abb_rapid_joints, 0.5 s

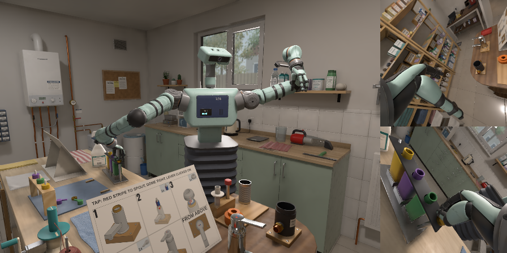R joints 67 41 139 98 -89 -83 123, 17 -566 141, 0 0 -100, -78 62 0, 0, tips 20 41 99, 18 47 104, 4 53 106. L joints -7 104 50 118 137 -108 72, 315 364 562, 0 0 -100, -100 0 0, 81, tips 13 10 103, 18 -89 104, 3 -90 105. Torso joints 454. Base. Camera 1360 -245 571, -98 8 -17, 9 100 -1
T_ROB_R: MoveAbsJ [67.1,40.8,139.3,98.0,-88.9,-82.8,122.7], vmax, fine, tool0;
T_ROB_R: g_MoveTo 0.0;
T_ROB_R: Set_thumb [20.5,41.4,99.1];
T_ROB_R: Set_index [17.9,46.7,104.0];
T_ROB_R: Set_middle [4.2,53.1,105.8];
T_ROB_L: MoveAbsJ [-7.1,103.9,50.3,118.3,137.3,-108.5,71.8], vmax, fine, tool0;
T_ROB_L: g_MoveTo 80.6;
T_ROB_L: Set_thumb [12.7,10.3,103.3];
T_ROB_L: Set_index [17.8,-89.0,104.3];
T_ROB_L: Set_middle [3.4,-89.5,105.2];
Set_torso [454.0];
Set_base [0.0,0.0,0.0];

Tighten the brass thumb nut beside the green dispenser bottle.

T_ROB_R: MoveAbsJ [67.4,40.7,139.4,98.0,-88.7,-82.9,123.0], vmax, fine, tool0;
T_ROB_R: g_MoveTo 43.2;
T_ROB_R: Set_thumb [8.6,5.8,103.7];
T_ROB_R: Set_index [17.4,62.3,105.2];
T_ROB_R: Set_middle [3.4,63.4,105.1];
Set_base [0.1,0.0,0.1];
